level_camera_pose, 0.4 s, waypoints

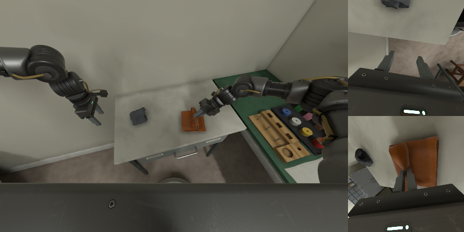R 135 566 400, -59 81 -1, 81 59 1, 8. L -371 476 324, 0 100 0, 18 0 -98, 60. Base. Head 0 55. Camera 1430, 0 82 57, 100 0 0
R534641350441581499581559501008 L407619331500600500518500402060 B500500500 E500500

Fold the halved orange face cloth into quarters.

R535648350433574499574567501034
